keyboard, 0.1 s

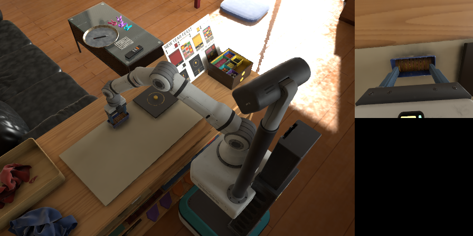R -327 1253 921, -1 100 1, 68 0 73, 82. Base. Camera 1308, 0 81 59, 100 0 0

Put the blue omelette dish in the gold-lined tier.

> f2
